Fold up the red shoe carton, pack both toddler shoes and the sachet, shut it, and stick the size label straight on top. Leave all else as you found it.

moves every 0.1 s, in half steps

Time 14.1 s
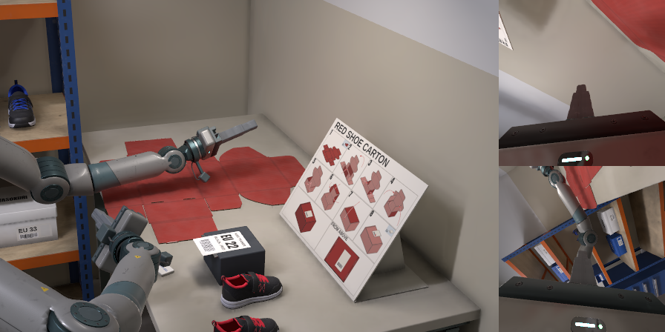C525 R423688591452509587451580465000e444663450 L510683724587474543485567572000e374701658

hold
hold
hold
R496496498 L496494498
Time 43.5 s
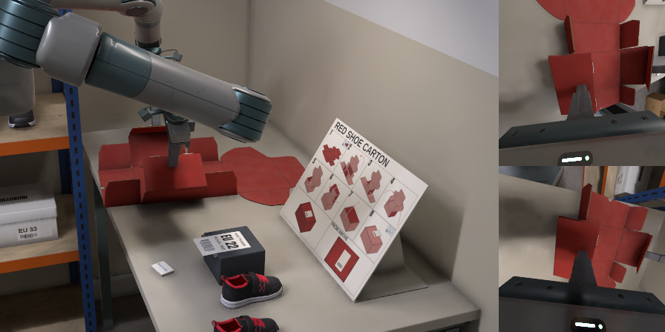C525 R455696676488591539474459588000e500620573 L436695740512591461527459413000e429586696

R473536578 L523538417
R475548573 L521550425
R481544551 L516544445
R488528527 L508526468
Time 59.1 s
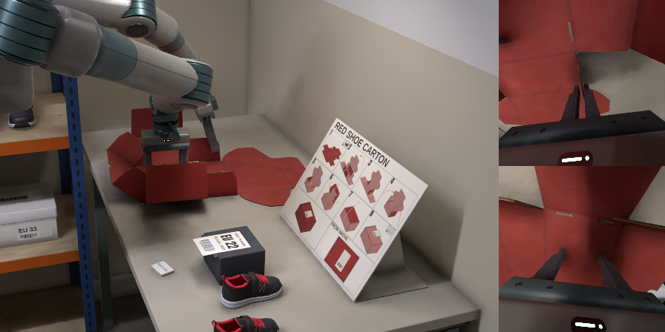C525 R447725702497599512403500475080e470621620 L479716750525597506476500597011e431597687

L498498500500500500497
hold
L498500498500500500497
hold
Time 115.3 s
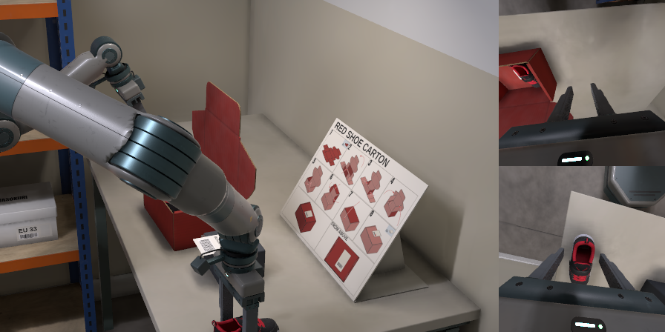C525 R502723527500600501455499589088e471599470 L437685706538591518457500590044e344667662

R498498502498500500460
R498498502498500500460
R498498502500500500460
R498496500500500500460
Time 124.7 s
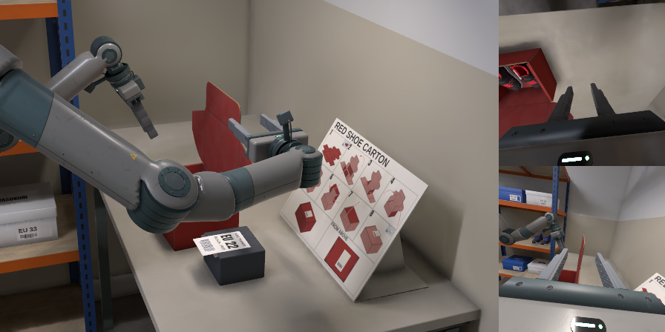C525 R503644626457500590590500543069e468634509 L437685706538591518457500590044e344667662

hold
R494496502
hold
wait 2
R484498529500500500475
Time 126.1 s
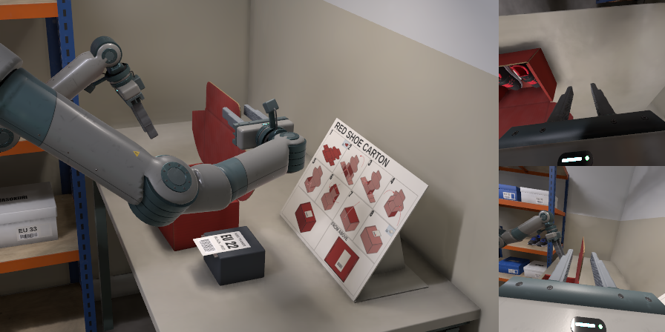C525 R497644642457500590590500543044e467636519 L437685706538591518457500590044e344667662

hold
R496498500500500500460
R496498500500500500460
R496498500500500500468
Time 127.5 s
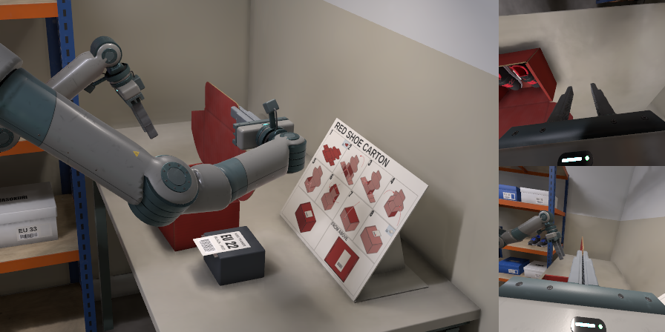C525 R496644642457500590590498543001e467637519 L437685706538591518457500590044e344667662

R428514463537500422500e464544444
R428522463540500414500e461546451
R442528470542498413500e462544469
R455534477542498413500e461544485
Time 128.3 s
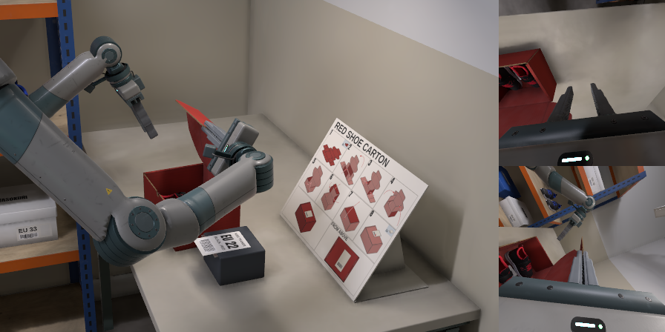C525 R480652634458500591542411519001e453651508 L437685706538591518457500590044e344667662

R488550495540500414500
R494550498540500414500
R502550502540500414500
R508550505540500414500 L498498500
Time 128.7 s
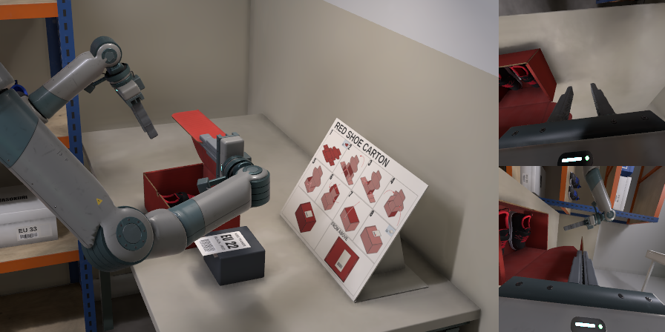C525 R479659633457499590500400499001e448657512 L437685706538591518457500590044e344667662

R514546507540502414500
R517544509540502414500e493506544
R521540511540502414500
R527536514540502414500
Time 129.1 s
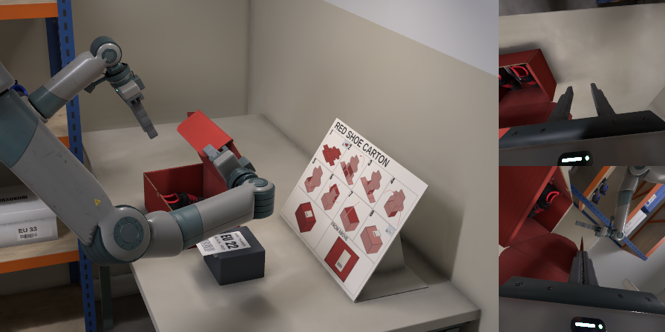C525 R481668634457500590448419474001e446659519 L437685706538591518457500590044e344667662

R531530516540502414500
R529524516535502424500
R512506507514502469500
R492488497489502521500
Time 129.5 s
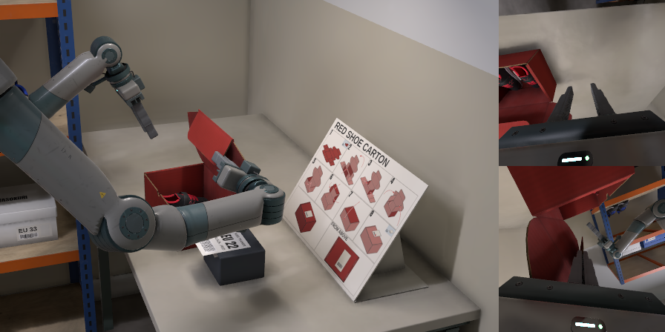C525 R486672637457500590420453462001e447657527 L437685706538591518457500590044e344667662

R479474491470502562500e500504466
R477466488461500580500
R483462491460500584500
R488458495458498583500
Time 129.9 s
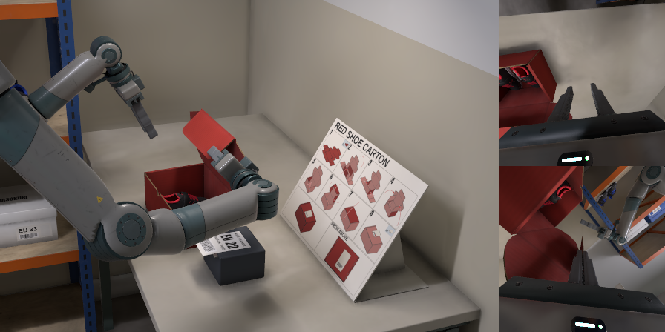C525 R483668635458500591446419475001e447658520 L437685706538591518457500590044e344667662

R494456498460498584500
R498454500460498584500
R504452502458500583500e531472484
R510454505461500580500e533470488
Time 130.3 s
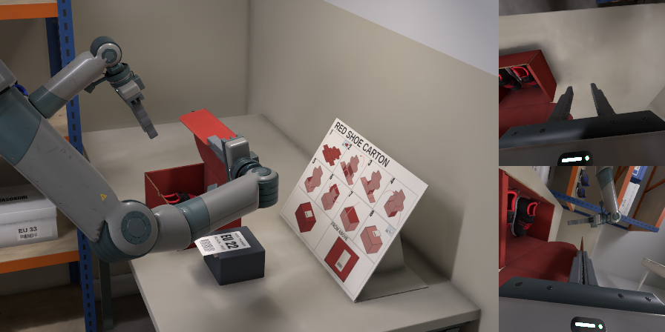C525 R483660635457500590492400496001e450655516 L437685706538591518457500590044e344667662

R508468505472500558500e526476494
Re514486501
hold
R498500498498500502500
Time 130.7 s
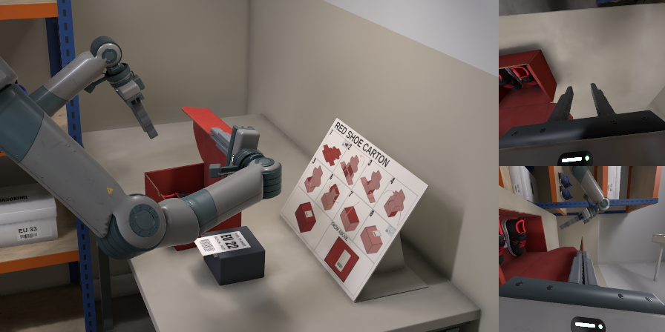C525 R485656636457500590517402508001e453652515 L437685706538591518457500590044e344667662

hold
hold
hold
R498500498498500500540
R500500494498500502540
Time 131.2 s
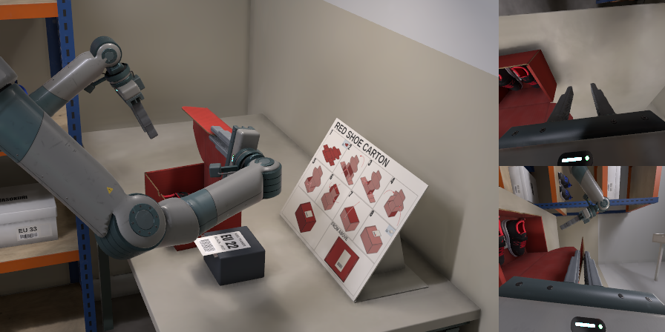C525 R485656636457500590518402509026e453652515 L437685706538591518457500590044e344667662

R507498480498500502534
R514496463
R526494434500498496500
R532492414501494488500 L502498500500504498500
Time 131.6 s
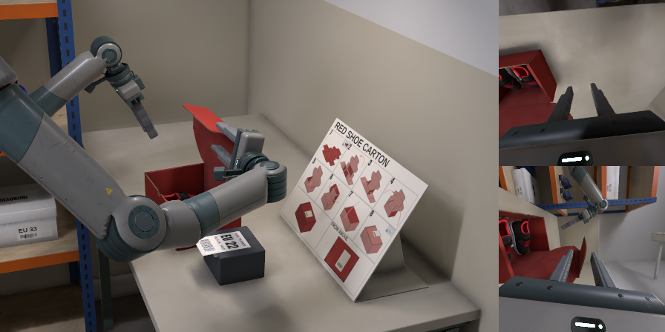C525 R488656629457501590518402509044e454651511 L437685706538591518457500590044e344667662

R523488419504486466500 L527500512502526494500
R510486441510478445500 L556500526507550490500
R500484462513472429500 L572498537507570490500
R498486474513470423500 L569494541507578492500
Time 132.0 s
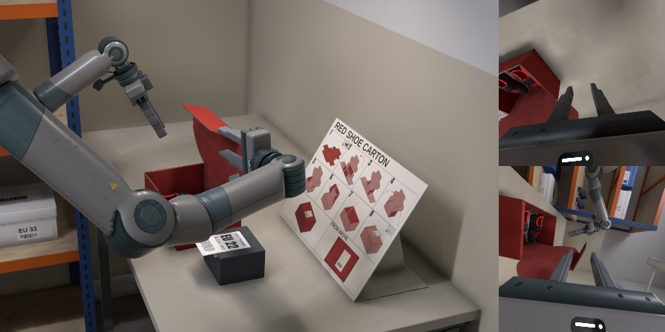C525 R490654619448511585486401504044e458646507 L446686710545589509484498599044e345663669

R504488476511470423500 L558480536504580498500e543430583
R506492476509470422500 L549468523500580502500e557418578
R511496479507468422500 L545458513498580504500
R517500485505468422500 L543458511498580502500
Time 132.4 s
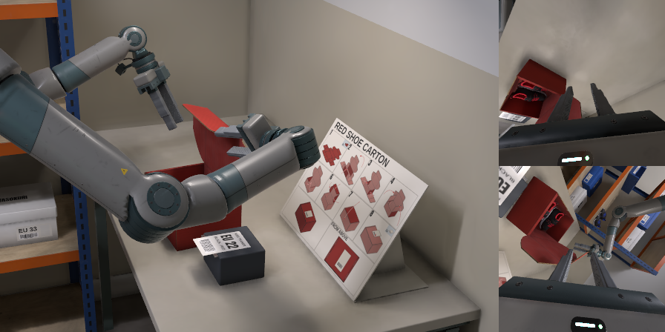C525 R492653615443532576444417493044e464639508 L455681714543589488530498595044e353651682

R525506492503468424500 L541464521500578496500
R532510498501468424500e539446523 L538470529503574492500
R542512503499468424500 L531464520501574492500
R548512503497468422500 L526450496498574496500
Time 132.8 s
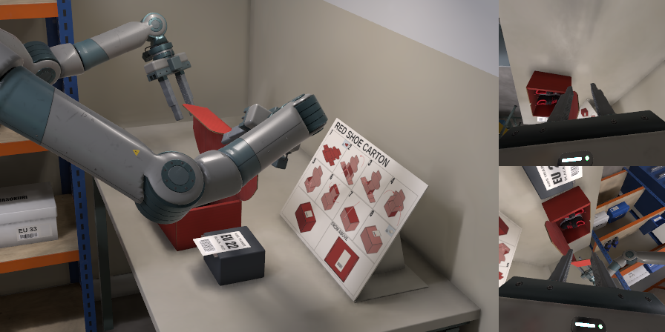C525 R498655615450556566416449479044e470631511 L462676717536588469568497573044e365633691

R552518501493468423500 L525426458494574500500
R554524500487468425500 L521412431490568505500
R557538494481466427500 L514428437492548505500
R555544488476468432500 L504456462
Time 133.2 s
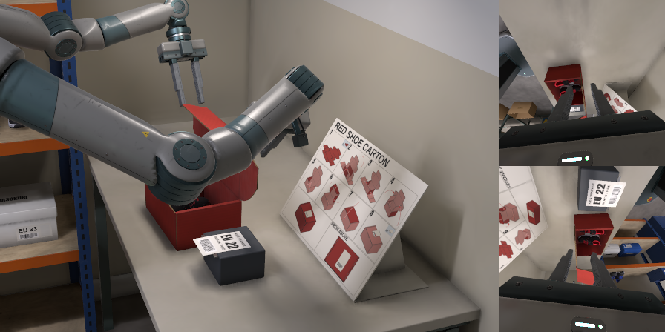C525 R508660614467579552408486464044e475623514 L466664708521587454590502544044e380614692

R539534489481476453500
hold
R504502498497496490500 L494498500
hold
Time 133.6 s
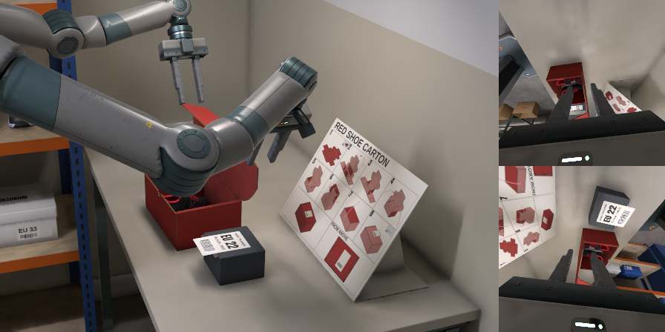C525 R512664614477587544410498457044e476620516 L465663708520587454590502543044e381612691

hold
hold
R496498500
hold
L494500500
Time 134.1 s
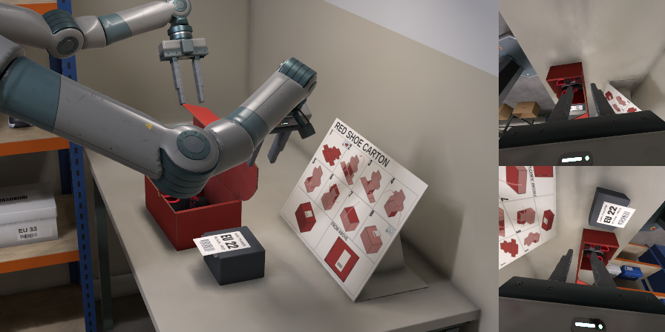C525 R512664613477587545410498457044e476620516 L466663708520587454590502543044e381612691

hold
hold
L494498498
hold
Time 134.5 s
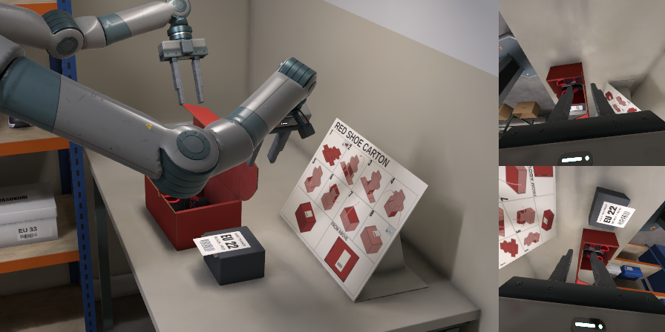C525 R512664613477587545410498457044e476620516 L465664708520587454590502543044e381612691

hold
L496496498
R494508506 L499508492
R489530515 L505528480
R484550525 L510548469
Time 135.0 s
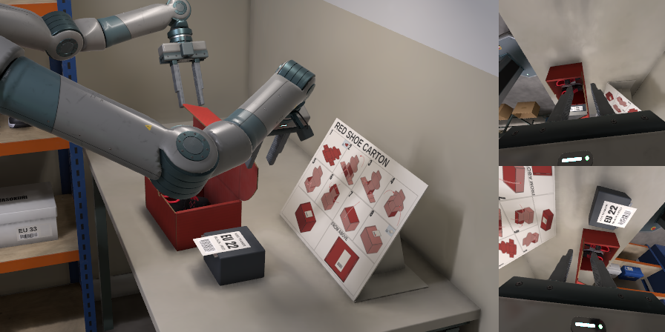C525 R511667615477587544410498457044e476621517 L466666706520587454590502543044e381613691

R484560531 L514558463500500498500
R486550527 L510550469
hold
R496510506 L499508490
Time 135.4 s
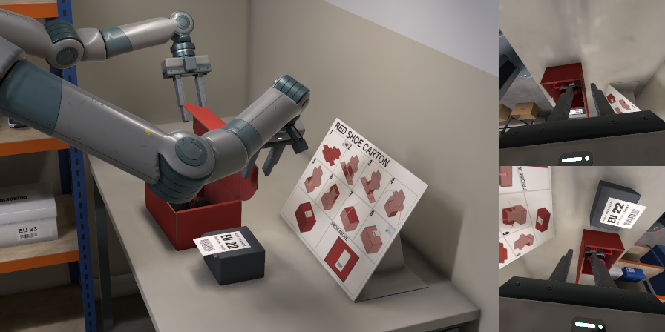C525 R509675619477587544410498457044e474625520 L468674702520586454590502543044e382618687

L496500496
hold
L496498498
R498498500500500500460 L496498498500500500460
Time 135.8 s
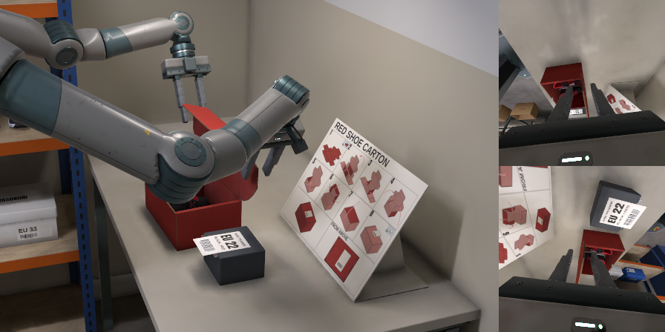C525 R509675619477587545410498457044e474625520 L468674702520586454590502543044e382618687

R496496500500500500460 L496496498500500500460
R496496500500500500464 L496498498500500500460
L496496498500500500489
hold
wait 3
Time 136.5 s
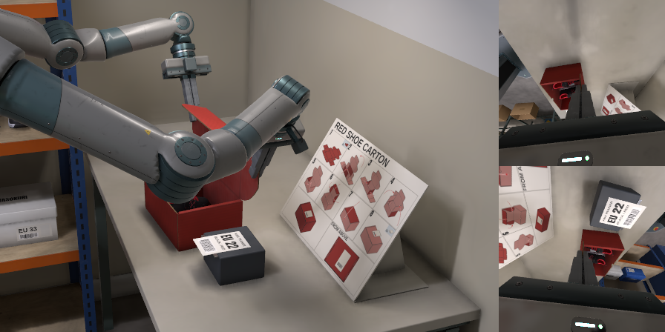C525 R509675619477587544410498457001e474625520 L468674702520586454590502543002e382618687

R498496500 L494496498
L494494496
hold
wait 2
R488498497500516498500 L489498491500486498500
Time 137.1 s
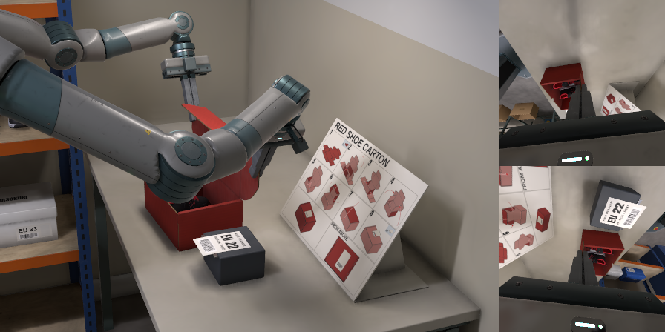C525 R509675619477586544410498457001e474625520 L468674702520586454590502543002e381619687

R478498493500530498500 L479498487502472498500
R467498490500542496500 L471498480502458498500
R459496489500552496500 L466496474502448498500
R454498491502560496500 L466498470500440498500
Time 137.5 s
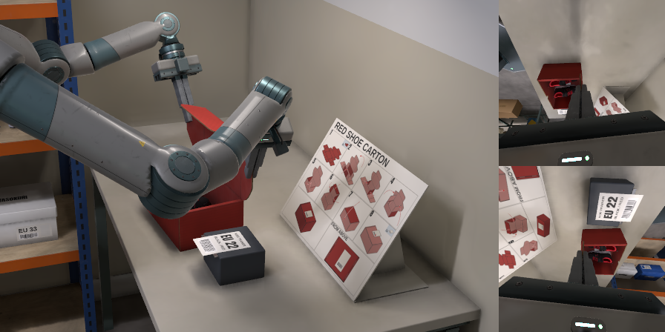C525 R506674617488587549403500477002e471629511 L465674700531586460580499561002e370633687

R450500495502564498500 L466500466500436496500
R450502497502566498500 L470502464500434496500
R450502501504566498500 L473502460500432496500e446586436
R450504505504566496500 L475504458500432494500e455580427
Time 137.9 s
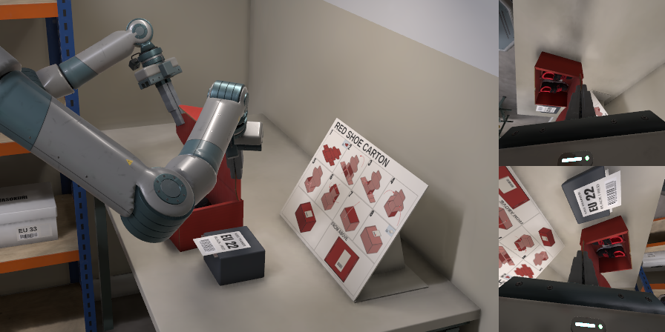C525 R499675617507586550401502511002e466636504 L460674695544586474555497583002e357650679

R449504509506566494500 L479504457501432492500e461576419
R449506513508564495500 L481506457499434492500e468570414
R453506517508566495500 L485506455499434492500
R457504521508564497500 L491506455497434492500
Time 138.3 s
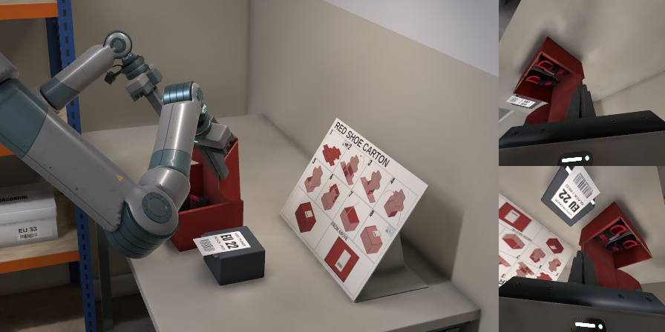C525 R490676618532583545415504552002e458646508 L456675687556583497513495599002e350663665

R460504525510566499500 L497506456497434492500
R462504528510566499500 L499506456495434492500
R464504530512566499500e443548599 L503506458495434490500
R466508530512562495500e442544590 L501508458497438486500
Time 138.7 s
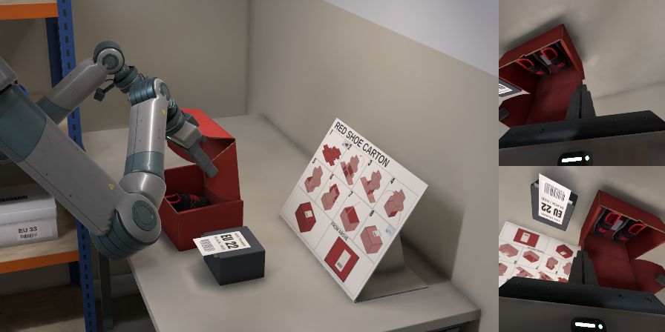C525 R484677623549581533442502581002e449656523 L456676679557580518473497596002e351670647

R463524516522546477500e434548532 L490524465504456470500
R460542499529526460500e424558469 L474542470515474453500
R457556485532510444500e417558418 L461556477524490439500e313558446
R459560481532502440500e418552408 L457560481528496438500e297540485
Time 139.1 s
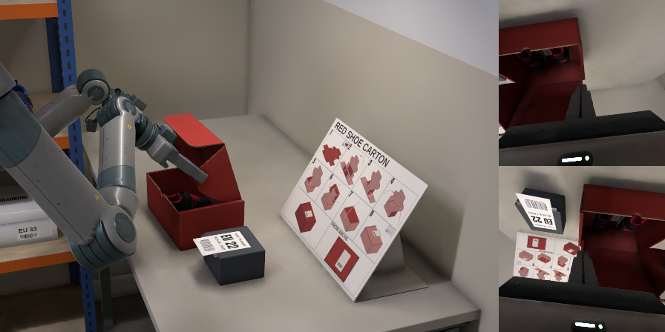C525 R478683624570564531460499592002e437665523 L454682674568564535454501589002e335679630

R467562484530500440500e421542423 L465562488530498438500e317520506
R475568488528500442500e426536441 L472566492528500440500e357510485
R483556491523500455500e444526464 L481556491521502453500e410504468
R488534493514500473500 L489534491512502473500e456502469
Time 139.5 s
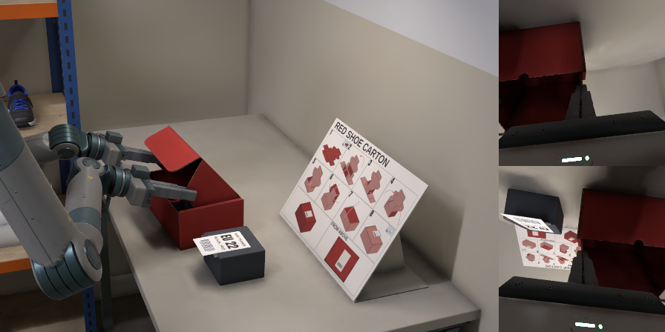C525 R473693622586531540459498591002e425671511 L449692672585531543454502589002e309681629

Le487500483
hold
hold
hold
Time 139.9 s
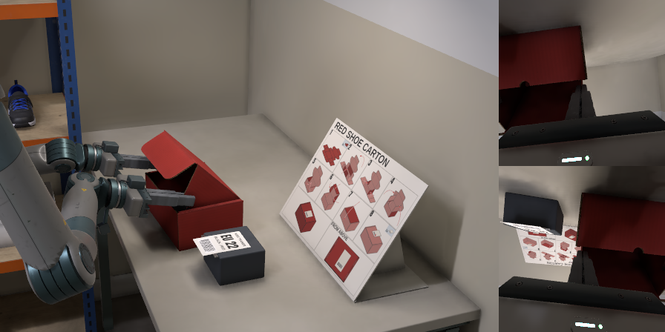C525 R473695622588526540459498591002e423672511 L448694672586526544454502589002e307681626

hold
hold
L498500500
hold
L500500500
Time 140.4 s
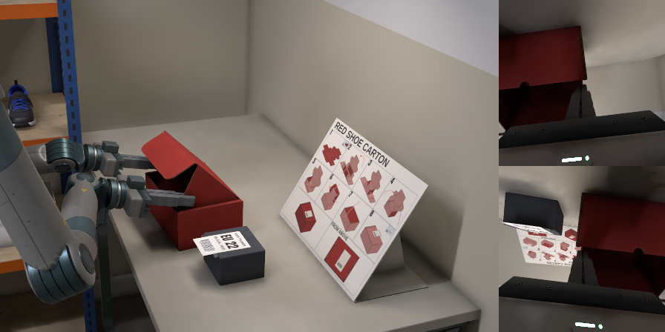C525 R473695622588526540459498591002e423672511 L449694672586526543455502589002e307681627

hold
hold
hold
L496498498500500500540
L490498495500500500540
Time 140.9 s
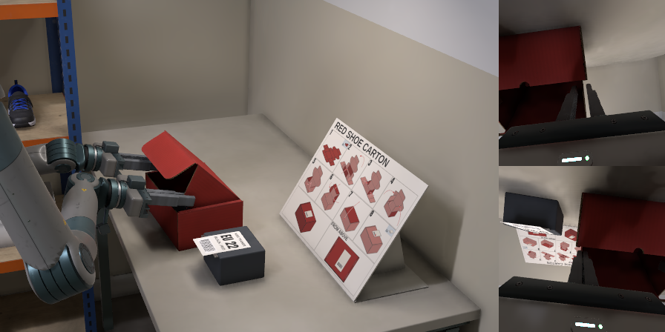C525 R473695622588526540459498591002e423672511 L448694672586526543455502589038e307681627

L475492490502502500539
L455484485506506504500
L432466494521512517500
L416450504536520534500e419470633
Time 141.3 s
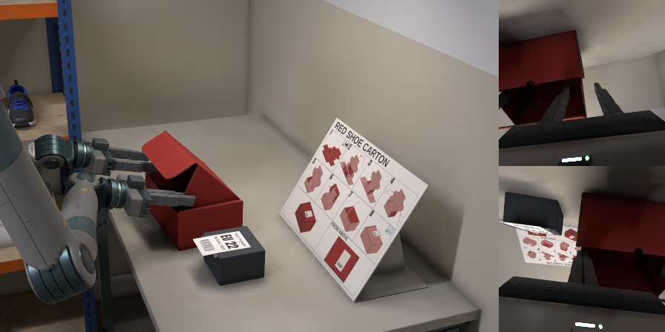C525 R473695622588526541458498591002e423672511 L441691670587528542458494591062e300681630

L409440518547524547500e424452675
L412438522553528554500e444438687
L437440514554532556500
L468440500554536556500
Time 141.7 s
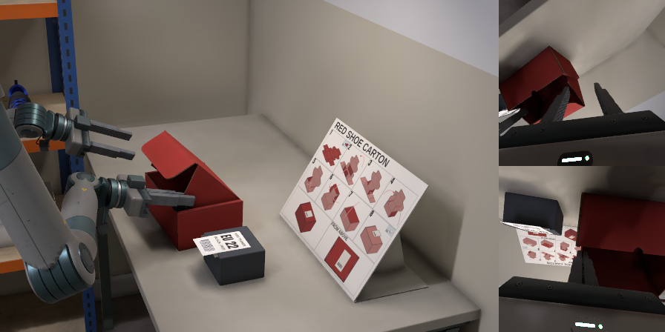C525 R473695622588526540459498591001e423672511 L428681673583541538481457588062e290672658

L501440486555538554500
L524442475553540554500
L536444470553542554500
L542446465551544553500
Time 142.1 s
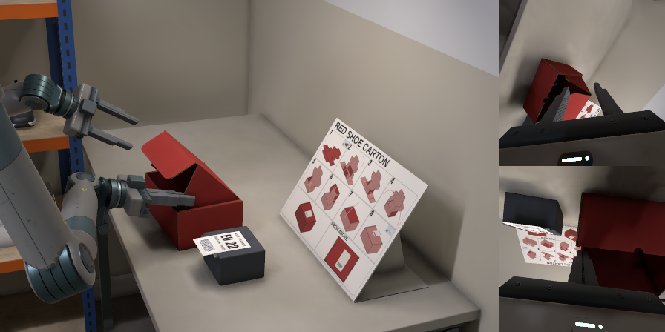C525 R473695622588526540459498591001e423672511 L431671670576554535517431571062e304664678

L556456448549542547500
L569472426545540541500
L584488403544540535500
L593500394538538531500
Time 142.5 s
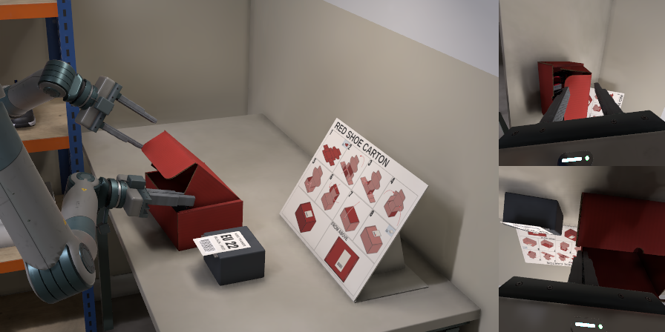C525 R473695622588526540459498591001e423672511 L443667658570563533548423543062e330659682

L584520415526530528500
L570540448512520525500
R498498498 L547554483501510522500
L532554500495504518500
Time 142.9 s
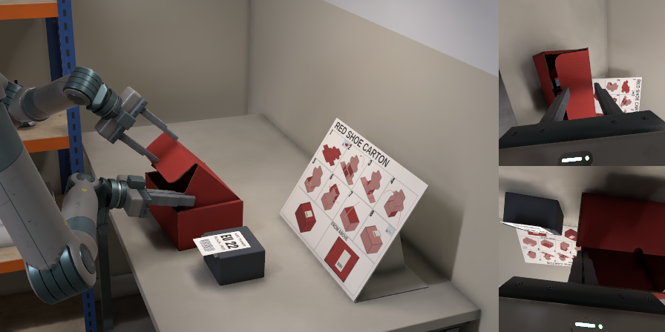C525 R473695622588526541459498591002e423672510 L455674649564570531563429530062e348657677

L516538505493502512500
L506518502
hold
R496496500502500502500
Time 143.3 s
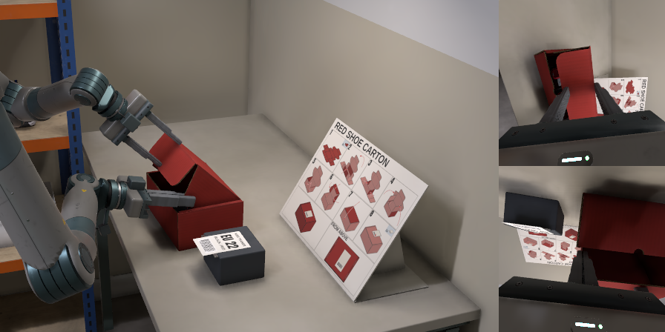C525 R473695622588526540459498591002e423672511 L456676650563572530565430531062e350656677

hold
hold
R494496500502500502510
hold
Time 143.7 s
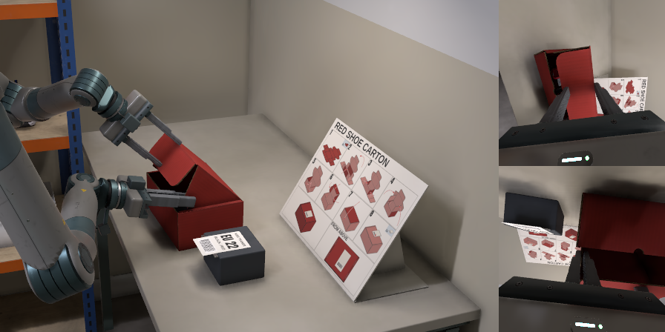C525 R473695622588526540459498591012e423672511 L456677650563572530565431531062e350656677

R492496497
R492496495
R477492488
R459486479
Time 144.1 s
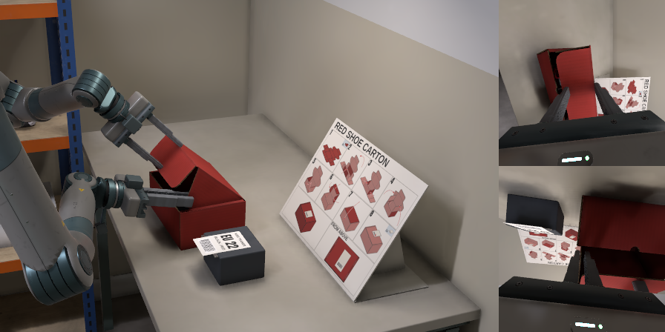C525 R471694621588526540459497591012e422672510 L457677650562573529566431531062e350656677

R444482474
R444482468498500502500e482506475
R475488458491498515500e510492469
R513496453482496529500
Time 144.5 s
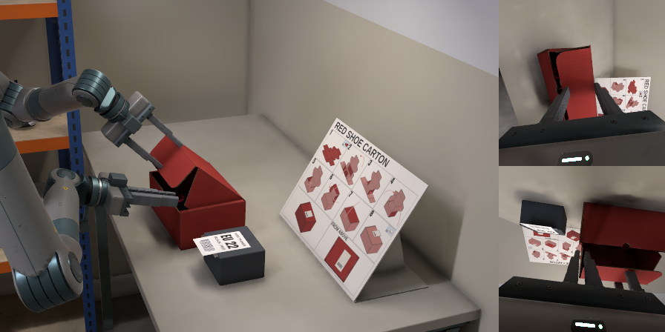C525 R463692615586531540459498591012e419673506 L456677650562573529566432531062e350656677

R544504465480496533500
R555512486484496527500
R546522507491498515500
R535526518
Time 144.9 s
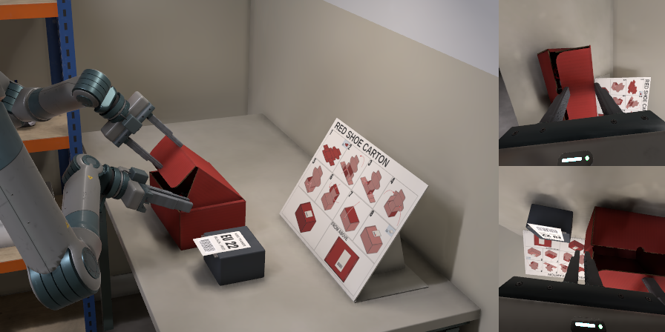C525 R472694613580547538457499590012e427669503 L457677650562573529566432531062e350656677

R517530515
R507526511
R500518502
hold
